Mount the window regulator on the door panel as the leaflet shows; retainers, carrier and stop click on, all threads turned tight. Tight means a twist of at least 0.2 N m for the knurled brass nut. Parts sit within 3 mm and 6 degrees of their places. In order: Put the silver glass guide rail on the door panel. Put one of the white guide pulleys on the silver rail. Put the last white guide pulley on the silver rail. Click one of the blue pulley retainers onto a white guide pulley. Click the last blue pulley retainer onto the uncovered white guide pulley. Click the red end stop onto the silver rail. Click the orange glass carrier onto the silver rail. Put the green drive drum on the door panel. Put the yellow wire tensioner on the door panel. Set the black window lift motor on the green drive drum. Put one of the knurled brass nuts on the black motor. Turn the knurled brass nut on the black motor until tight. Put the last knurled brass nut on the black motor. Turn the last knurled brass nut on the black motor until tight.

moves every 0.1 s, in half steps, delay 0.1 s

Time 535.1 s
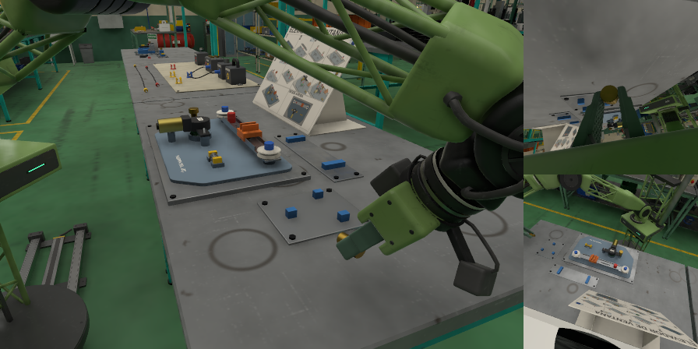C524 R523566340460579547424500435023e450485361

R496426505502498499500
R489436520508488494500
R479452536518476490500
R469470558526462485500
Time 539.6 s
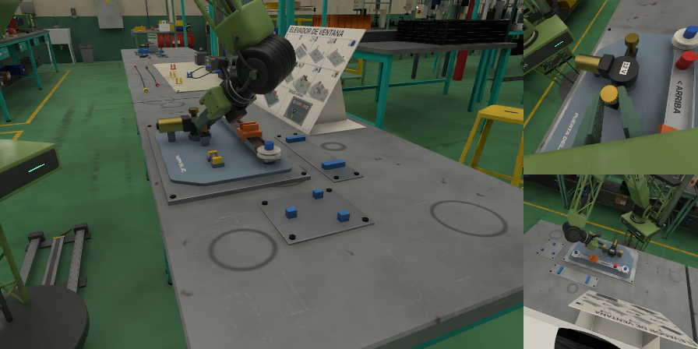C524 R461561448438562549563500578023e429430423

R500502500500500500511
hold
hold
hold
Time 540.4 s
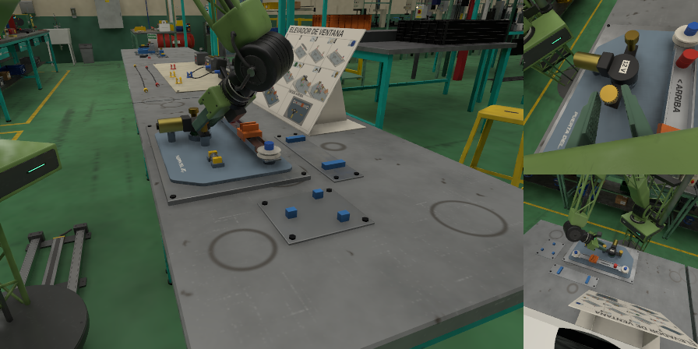C524 R461561448442566547563500578035e426428424

R503504498472500466500
R505502497472500463500
R505500497471500462500
R507502495468498461500
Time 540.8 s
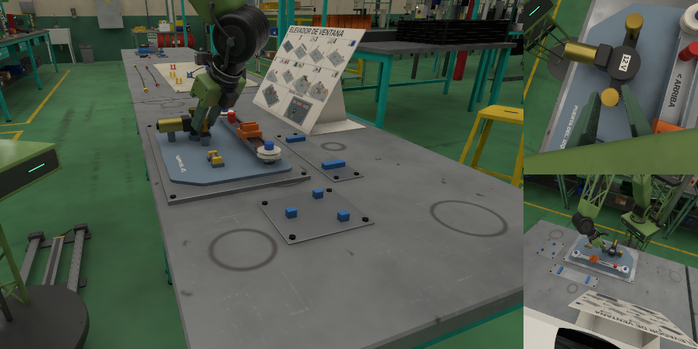C524 R461562447460586532563500578035e414418430

R507500495469500463500
R507498495471500464500
R505498497473500468500
R503496498479500473500
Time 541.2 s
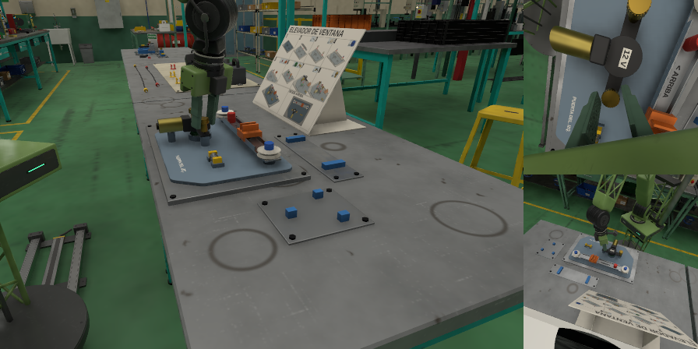C524 R463562446486598511562500578035e401409437

R503498498486500483500
R502498499494500492500
R502500499498500497465
hold
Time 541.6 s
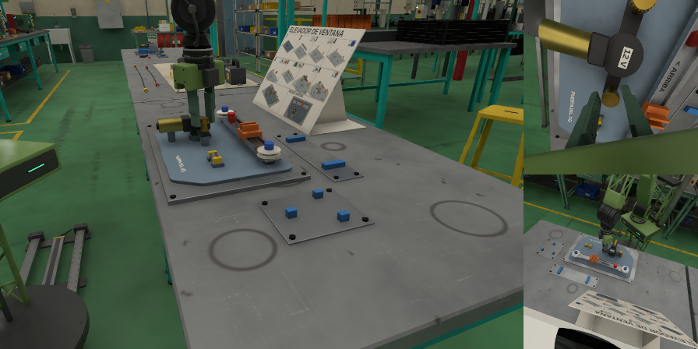C524 R463562446500600500562500578035e395405440

hold
hold
hold
hold
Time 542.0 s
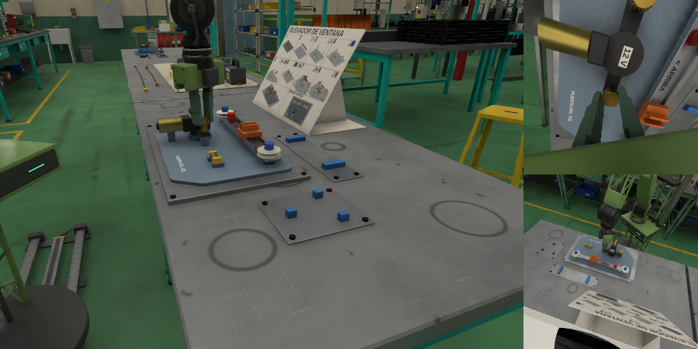C524 R463562446500600500562500578024e395405440

R500500500500518500500
R500500500500552500500
R500500500500576500500
R500500500500582500500
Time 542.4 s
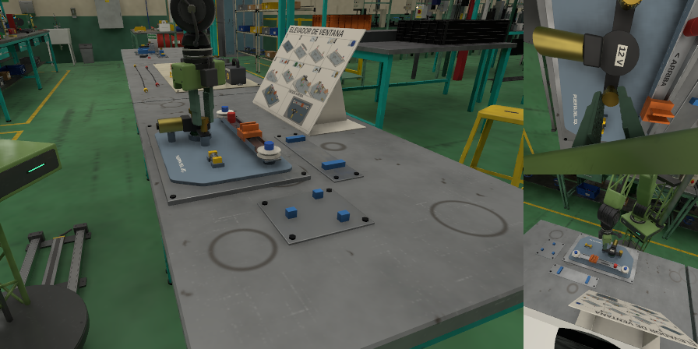C524 R463562446500600500570500571023e395405440

R500500500500582500500
R500500500500584500500
R500500500500584500500
R500500500500584500500
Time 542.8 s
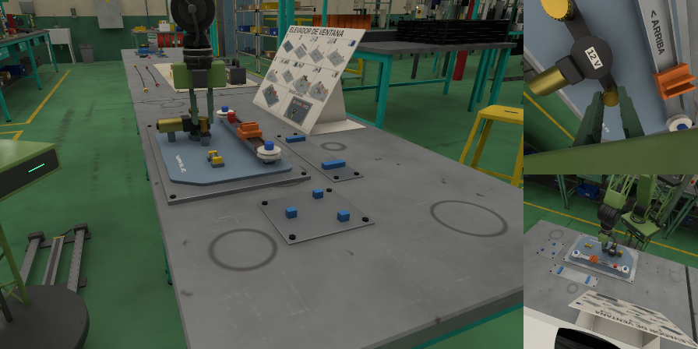C524 R463562446500600500600500509023e395405440

R500500500500584500500
R500500500500582500500
R500500500502582499500
R500500500502584499500
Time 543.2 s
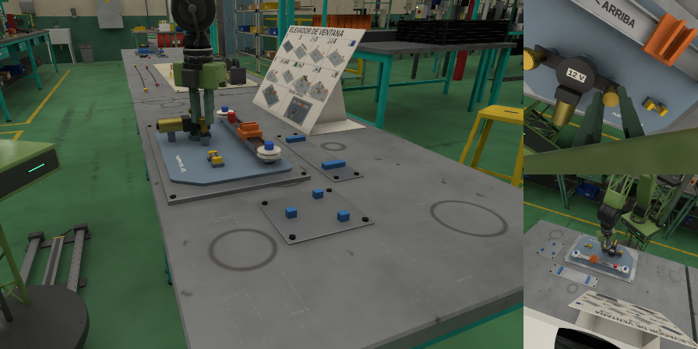C524 R463562446500600500586500449023e395405440

R498500501500584500500
R498500501500584500500
R498500501500582500500
R500500500500580500500
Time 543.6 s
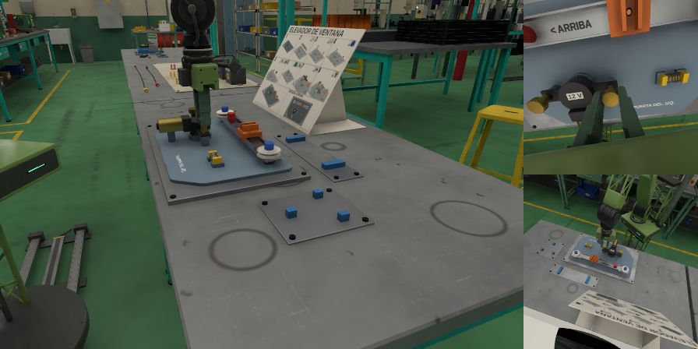C524 R463562446500600500539500408023e395405440

R498500501500580500500
R498500501500580500500
R498500501500578500500
R498500501500578500500
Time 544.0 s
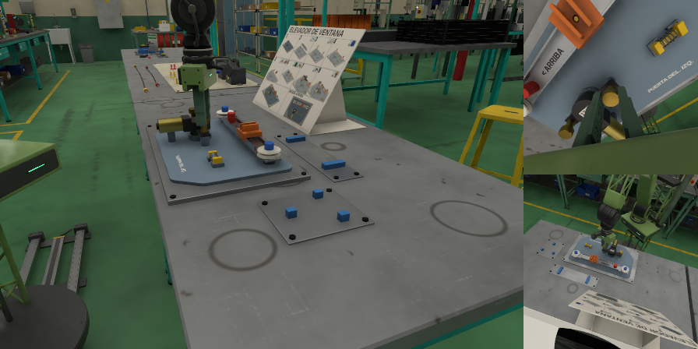C524 R463562446500600500479500402023e395405440

R498500501500580500500
R498500501500580500500
R498500501500580500500
R498500501500580500500
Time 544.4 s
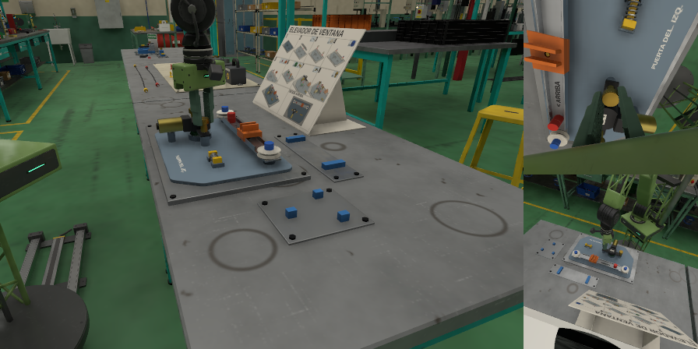C524 R463562446500600500428500431023e395405440

R498500501500578500500
R498500501500578500500
R498500501500580500500
R498500501500580500500
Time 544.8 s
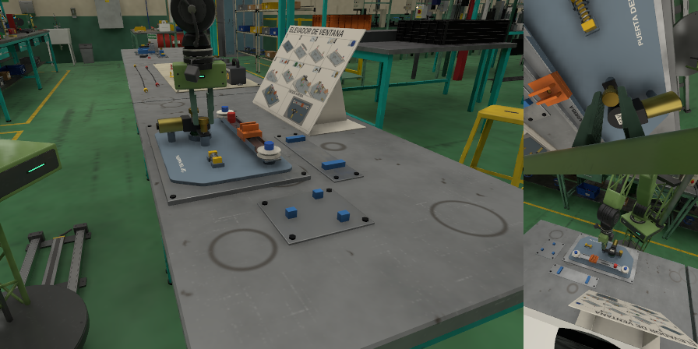C524 R463562446500600500401500483023e395405440

R498500501500580500500
R498500501500580500500
R500500500500578500500
R500500500500578500500
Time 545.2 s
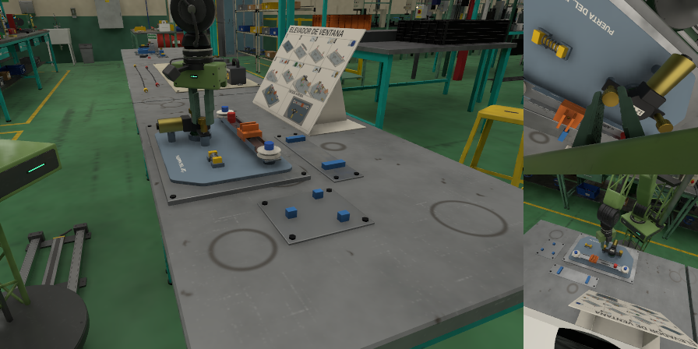C524 R463562446500600500409500542023e395405440

R500500500500580500500
R501500502500580500500
R501500502500580500500
R500500500500562500500
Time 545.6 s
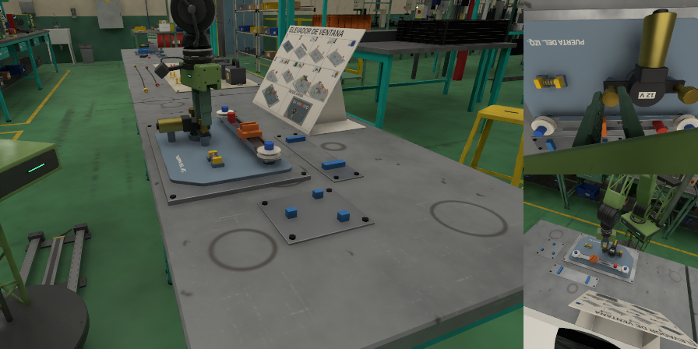C524 R463562446500600500449500586023e395405440

R500500500500528500500
R500500500500506500500
hold
hold
R500500500500498500511
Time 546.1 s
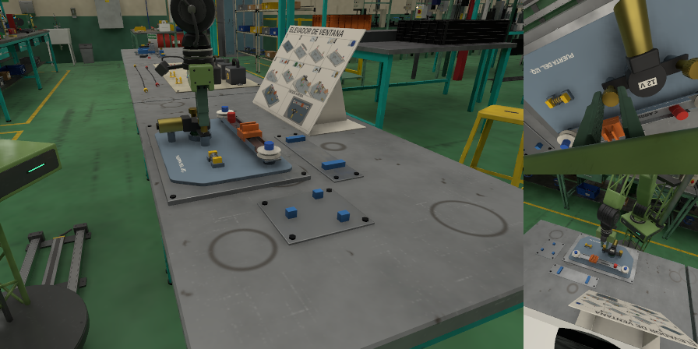C524 R463562446500600500475500597023e395405440

R500500500500492500500
R500500500500462500500
R500500500500434500500
R500500500500420500500
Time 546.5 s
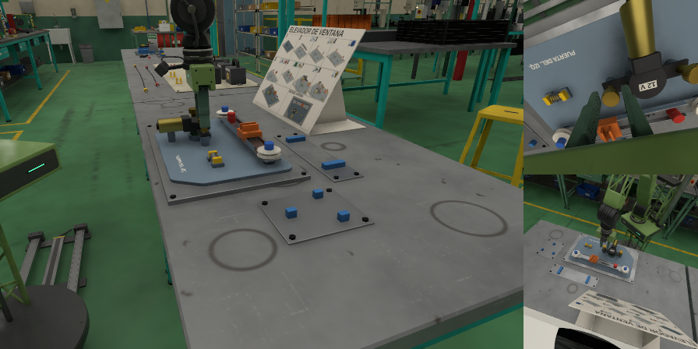C524 R463562446500600500463500593035e395405440

R500500500500418500500
R500500500500418500500
R500500500500418500500
R500500500500418500500
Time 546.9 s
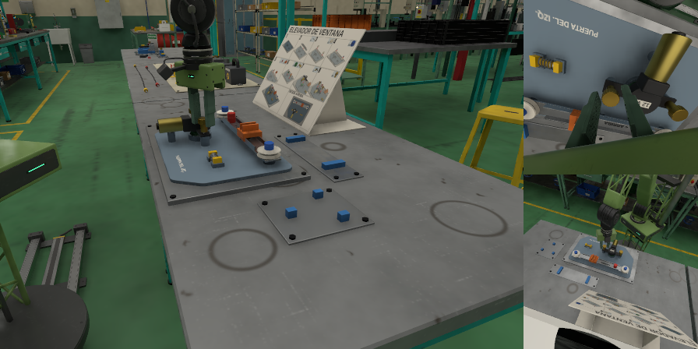C524 R463562446500600500416500555035e395405440

R500500500500418500500
R500500500500416500500
R500500500500416500500
R500500500500418500500
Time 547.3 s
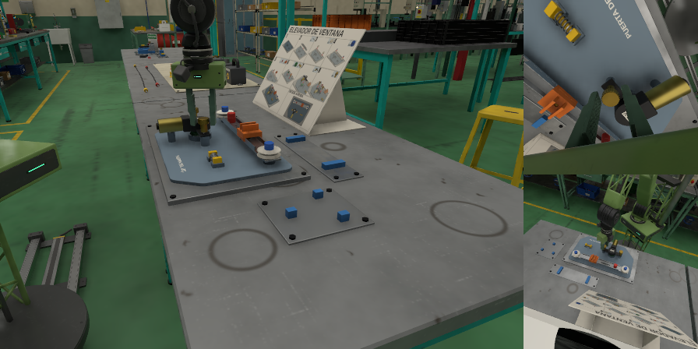C524 R463562446500600500400500495035e395405440

R500500500500418500500
R500500500500418500500
R500500500500418500500
R500500500500418500500
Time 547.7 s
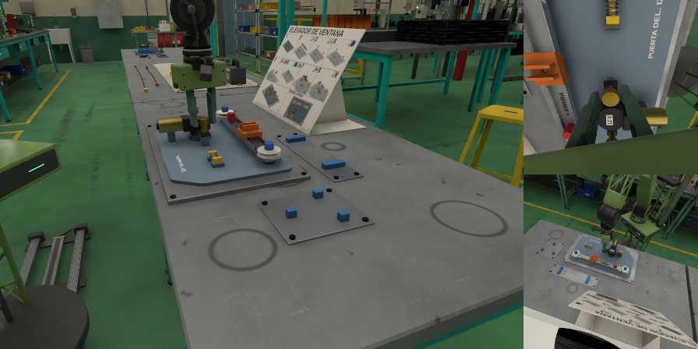C524 R463562446500600500422500438035e395405440

R500500500500418500500
R500500500500418500500
R500500500500418500500
R500500500500418500500
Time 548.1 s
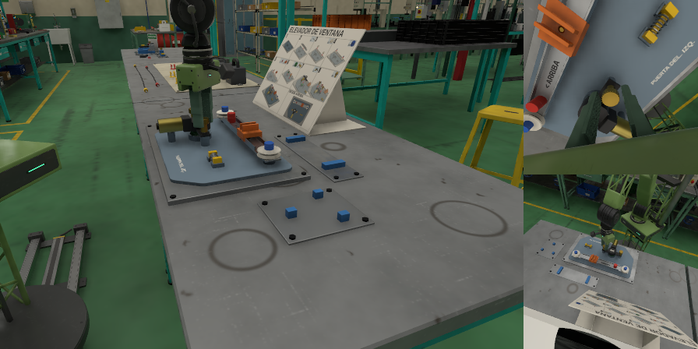C524 R463562446500600500473500404035e395405440

R500500500500418500500
R500500500500418500500
R500500500500416500500
R500500500500416500500
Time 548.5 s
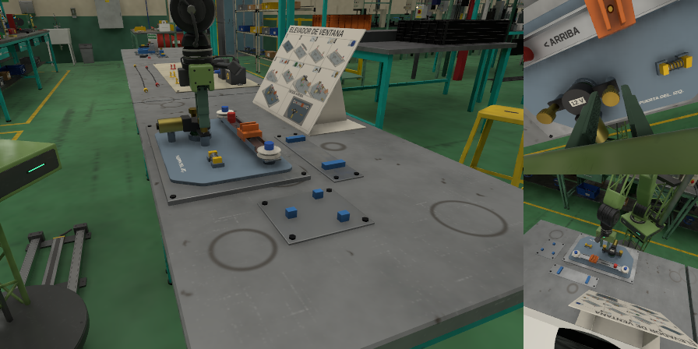C524 R463562446500600500527500404035e395405440

R500500500500418500500
R500500500500418500500
R500500500500418500500
R500500500500418500500
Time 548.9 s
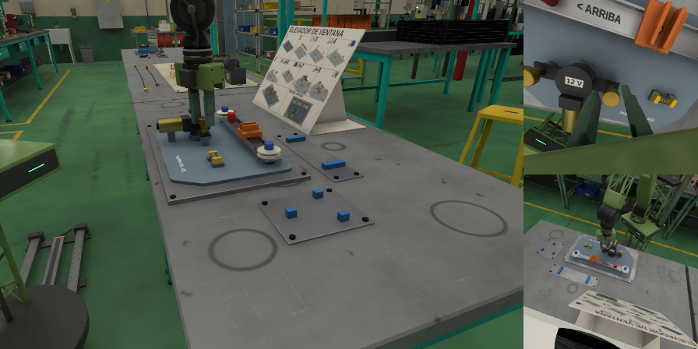C524 R463562446500600500583500444035e395405440

R500500500499418498500
R500500500499418498500
R500500500500418500500
R500500500500418500500
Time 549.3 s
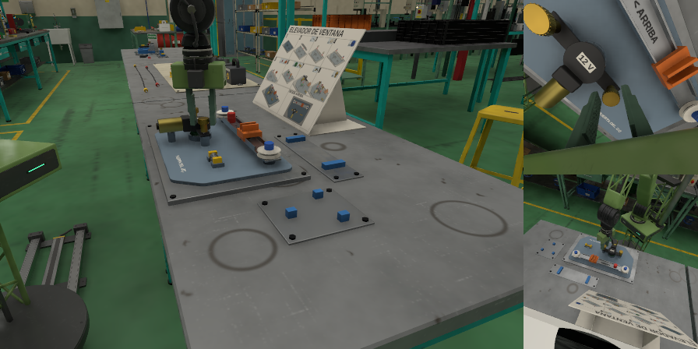C524 R463562446500600500600500503035e395405440

R500500500500418500500
R500500500500418500500
R500500500500418500500
R500500500500418500500
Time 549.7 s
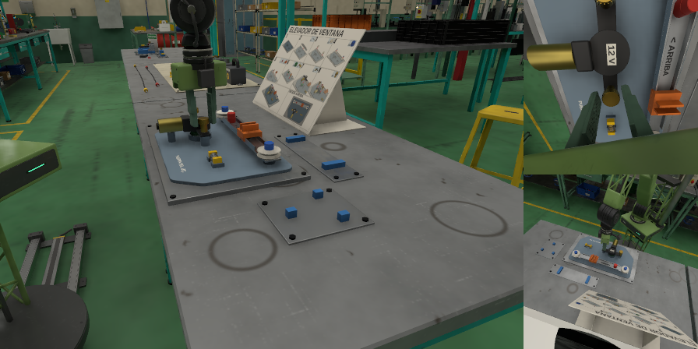C524 R463562446500600500580500561035e395405440

R500500500500416500500
R500502500500416500500
R500500500500428500465
R500500500500458500500
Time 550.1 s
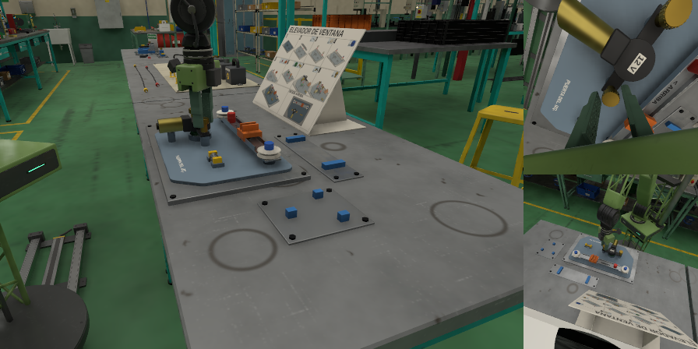C524 R463562446500600500529500596035e395405440

R500500500500494500500
R500500500500538500500
R500500500500570500500
R500500500500582500500
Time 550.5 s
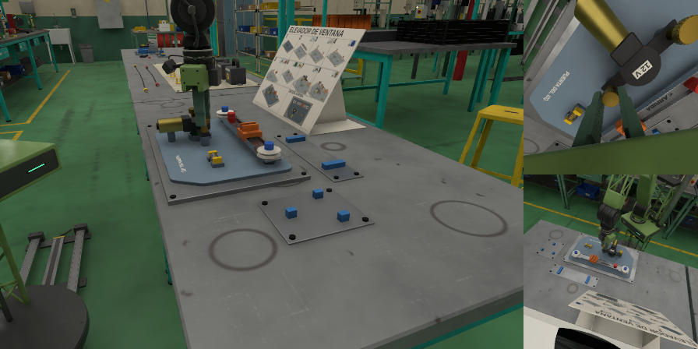C524 R463562446500600500522500597024e395405440

R500500500500584500500
R500498500500584500500
R500498500500582500500
R500498500500582500500
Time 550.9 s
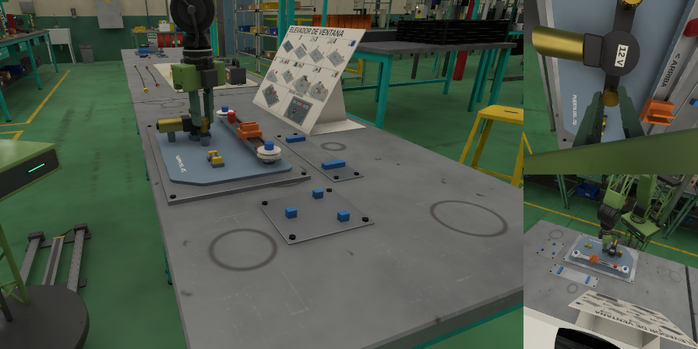C524 R463562446500600500575500566023e395405440

R500498500500584500500
R500498500500584500500
R500498500500582500500
R500498500500582500500
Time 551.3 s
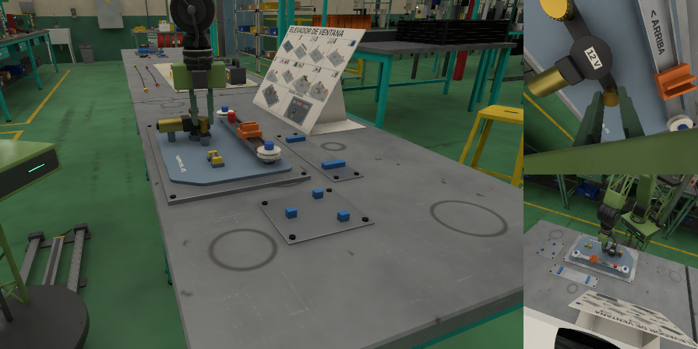C524 R463562446500600500600500509023e395405440

R500498500500584500500
R500498500500584500500
R500498500500582500500
R498498501500582500500
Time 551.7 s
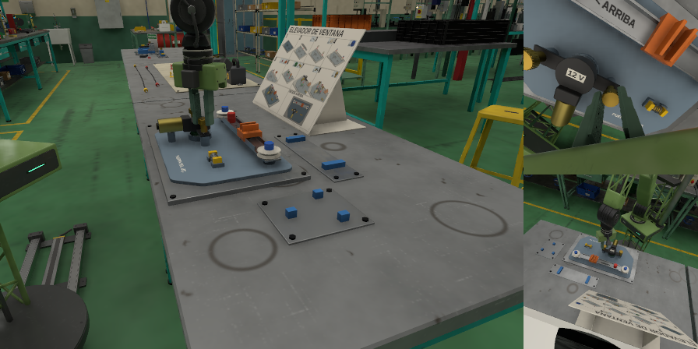C524 R463562446500600500586500449023e395405440

R498498501500584500500
R498498501501584502500
R500498500500582500500
R498498501500582500500
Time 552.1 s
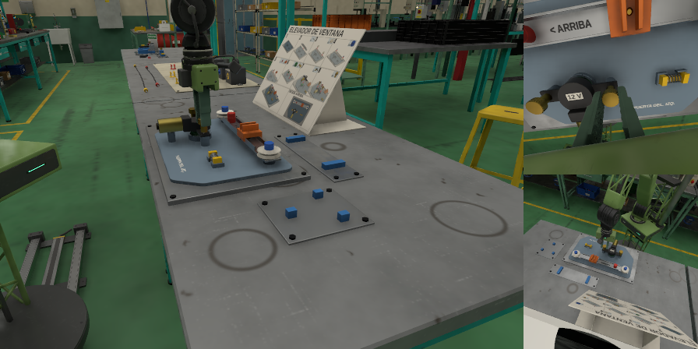C524 R463562446500600500539500408023e395405440

R498498501500584500500
R498498501500584500500
R498498501502582499500
R498498501500582500500
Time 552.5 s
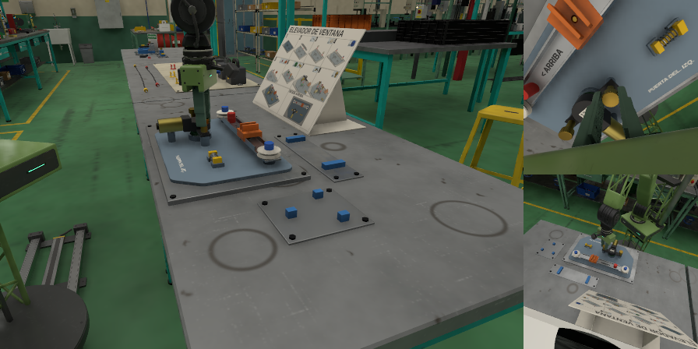C524 R463562446500600500478500402023e395405440

R498498501500582500500
R498498501502580499500
R498498501500580500500
R498498501500580500500
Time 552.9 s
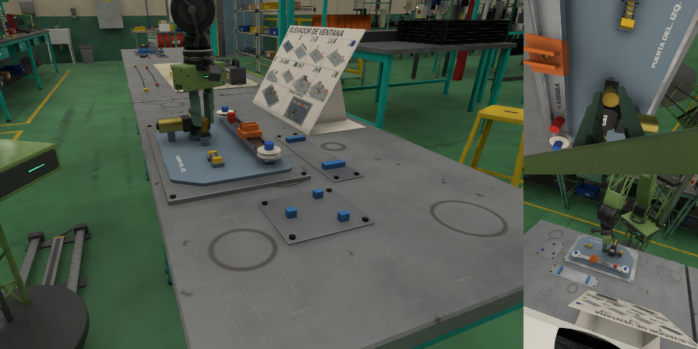C524 R463562446500600500426500433023e395405440

R498498501502578499500
R498498501502578499500
R498498501500580500500
R498498501500580500500
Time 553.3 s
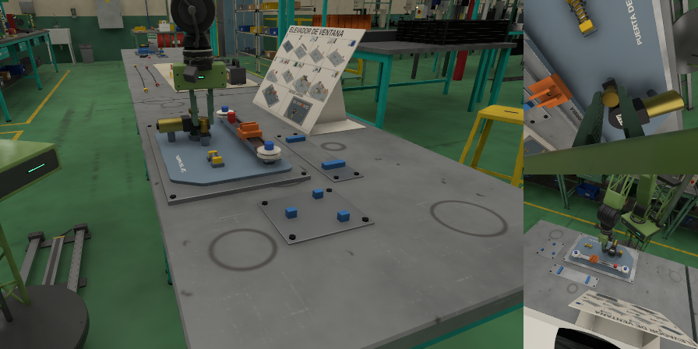C524 R463562446500600500402500479023e395405440

R499498503502578499500
R500498500500578500500
R500498500500580500500
R500498500500580500500
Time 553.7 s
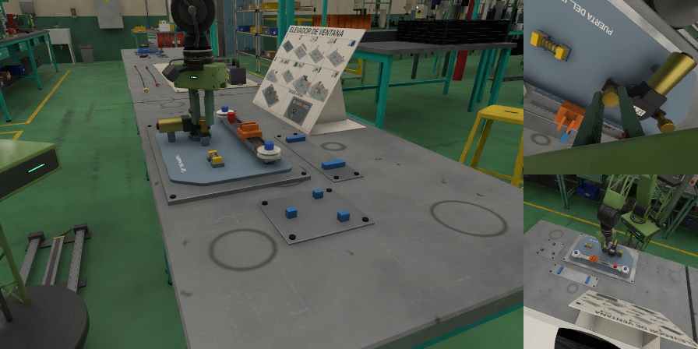C524 R463562446500600500407500538023e395405440

R501498502500580500500
R501498502499580498500
R500498500499580498500
R500498500500554500500
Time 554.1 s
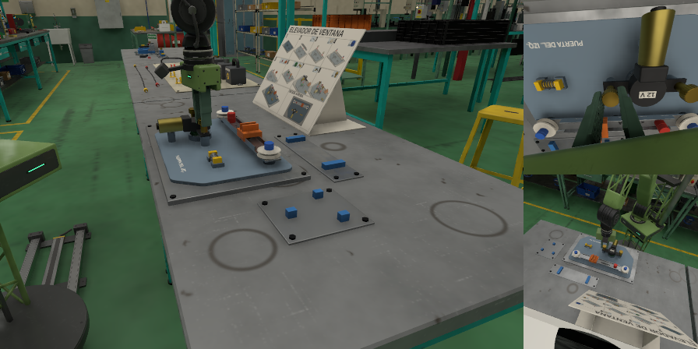C524 R463562446500600500452500588023e395405440

R500498500500522500500
hold
hold
hold
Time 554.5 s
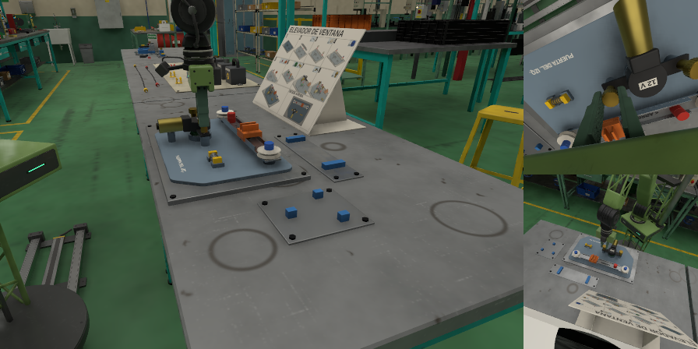C524 R463562446500600500475500597023e395405440

hold
R500496500
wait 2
R500496500500498500511
R500496500500490500500
R500496500500462500500
R500500500500434500500
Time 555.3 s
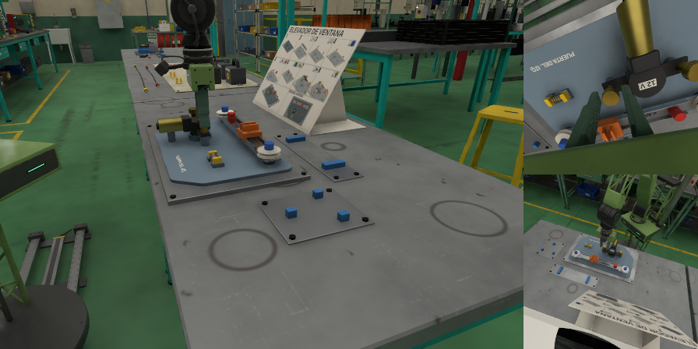C524 R463562446500600500468500595035e395405440

R500500500500420500500
R500500500500418500500
R500500500500418500500
R500500500500418500500
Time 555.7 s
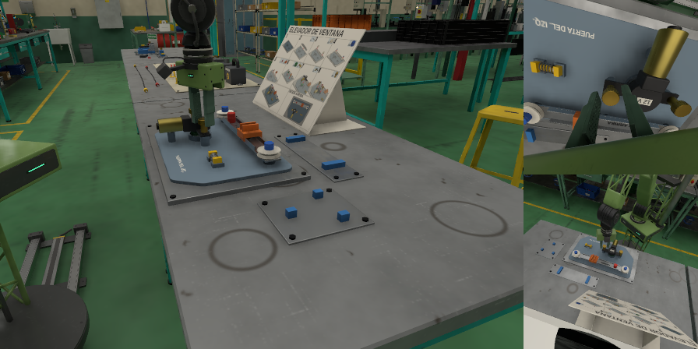C524 R463561446500600500421500561035e395405440

R500500500500418500500
R500500500500418500500
R500500500500416500500
R500500500500416500500
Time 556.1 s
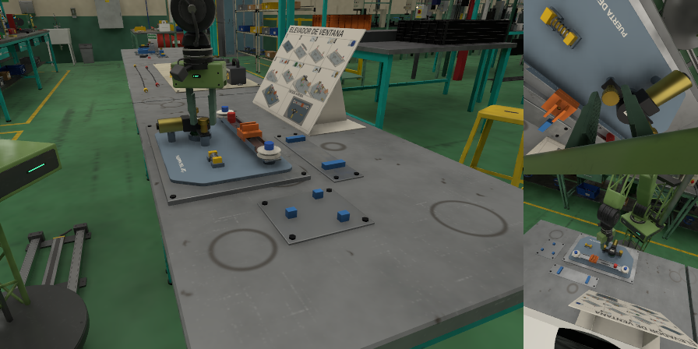C524 R463562446500600500400500503035e395405440

R500500500500418500500
R500500500500418500500
R500500500500418500500
R500500500500418500500
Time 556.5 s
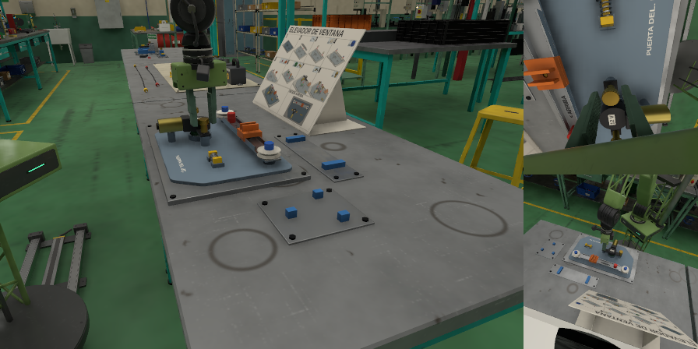C524 R463562446500600500413500450035e395405440

R500500500500418500500
R500500500500418500500
R500500500500418500500
R500500500500418500500
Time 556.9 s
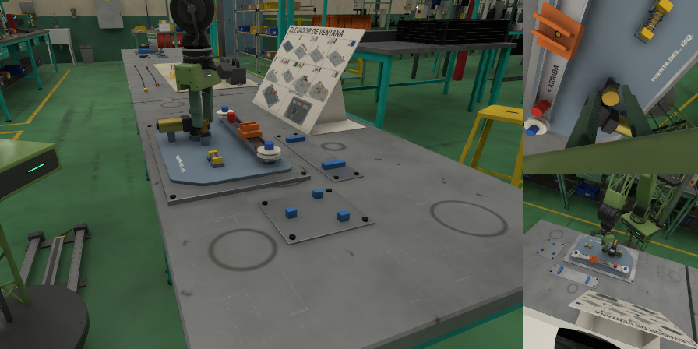C524 R463562446500600500466500406035e395405440

R500500500500418500500
R500500500500418500500
R500500500500418500500
R500500500500418500500
